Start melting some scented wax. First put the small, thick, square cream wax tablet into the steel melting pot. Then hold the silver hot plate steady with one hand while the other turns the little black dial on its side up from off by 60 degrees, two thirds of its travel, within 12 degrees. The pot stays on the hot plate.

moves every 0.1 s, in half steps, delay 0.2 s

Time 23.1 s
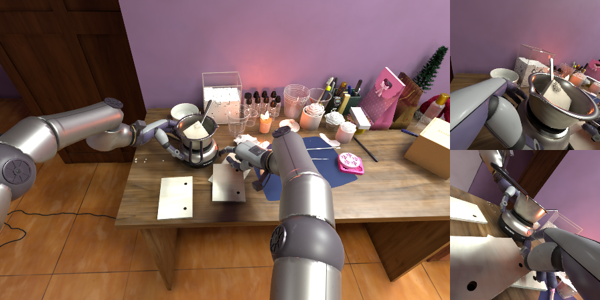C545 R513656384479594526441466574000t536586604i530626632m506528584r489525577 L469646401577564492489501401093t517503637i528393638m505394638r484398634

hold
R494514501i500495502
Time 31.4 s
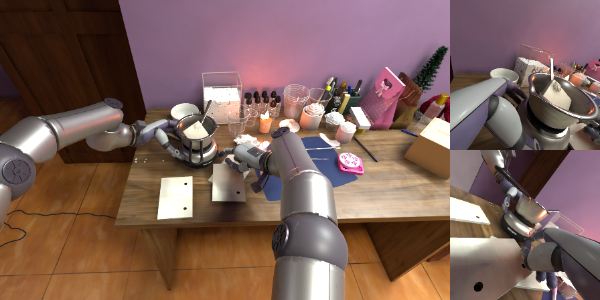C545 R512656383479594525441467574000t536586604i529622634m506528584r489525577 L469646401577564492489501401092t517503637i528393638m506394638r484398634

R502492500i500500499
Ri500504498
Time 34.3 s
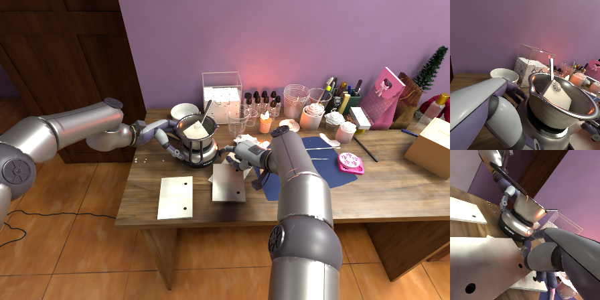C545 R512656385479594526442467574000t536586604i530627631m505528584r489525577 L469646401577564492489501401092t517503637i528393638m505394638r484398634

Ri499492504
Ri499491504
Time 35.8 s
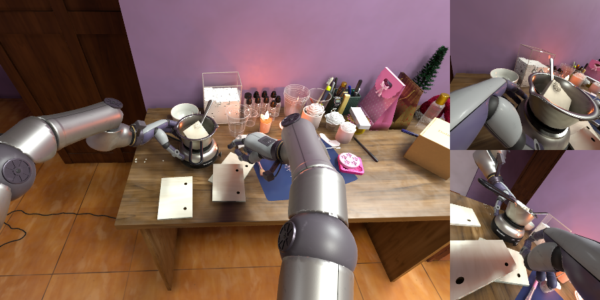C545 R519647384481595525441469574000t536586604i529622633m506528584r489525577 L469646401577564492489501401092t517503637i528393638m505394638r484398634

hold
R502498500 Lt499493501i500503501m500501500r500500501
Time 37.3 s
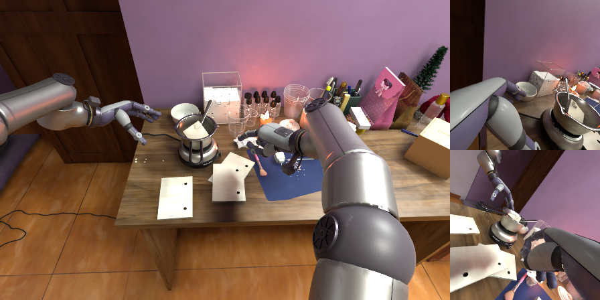C545 R527632376481595525441469575000t536586604i529624633m506528584r489525577 L441630403576564492489500401106t516513635i528385637m505384638r482384634

L498498500
hold
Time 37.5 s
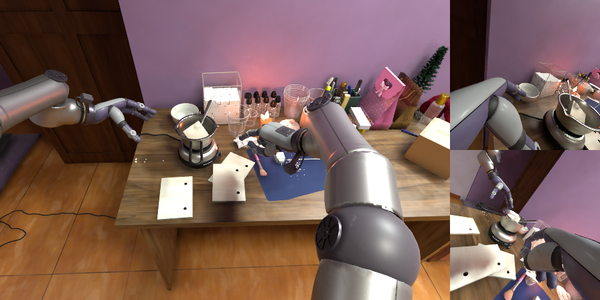C545 R527632376481595524441469575000t536586604i529624633m506528584r489525577 L439629404576564492489500401106t516513635i528385637m505384638r482384634

hold
hold
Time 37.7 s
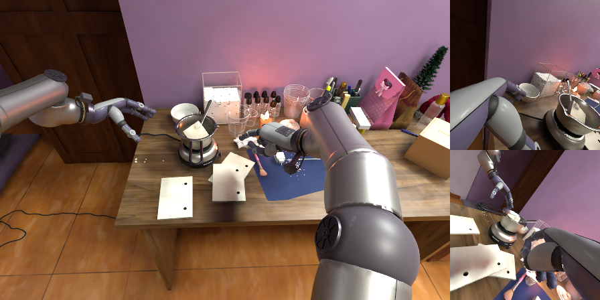C545 R527632376481595524441469575000t536586604i529624633m506528584r489525577 L439629404576564492489500401106t516513635i528385637m505384638r482384634

hold
hold
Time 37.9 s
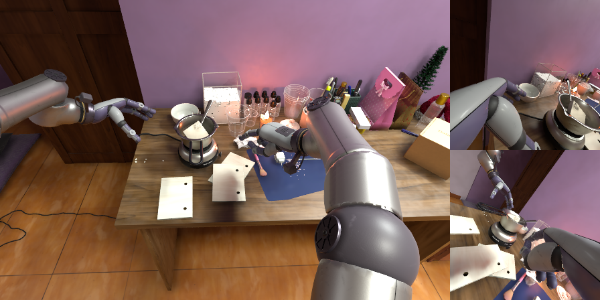C545 R527632376481595524441469575000t536586604i529624633m506528584r489525577 L439629404576564492489500401106t516513635i528385637m506384638r482384634

hold
hold
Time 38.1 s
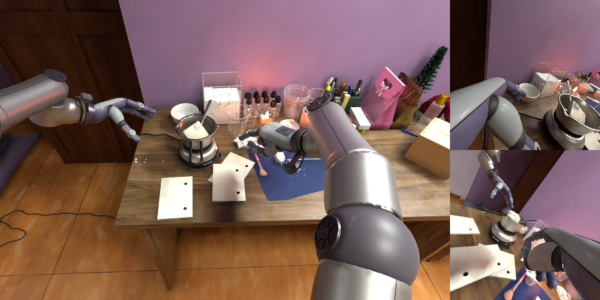C545 R527632376481595524441469575000t536586604i529624633m506528584r489525577 L439629404576564492489500401106t516513635i528385637m505384638r482384634

hold
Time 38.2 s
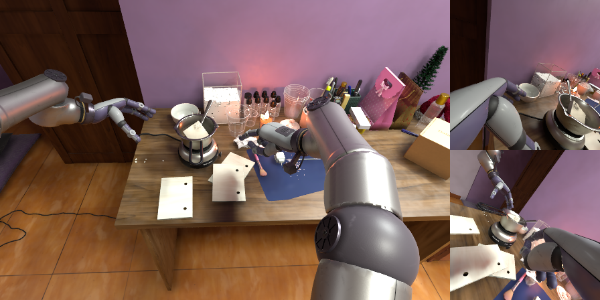C545 R527632376481595524441469575000t536586604i529624633m505528584r489525577 L439629404576564492489500401106t516513635i528385637m506384638r482384634

hold
hold
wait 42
done
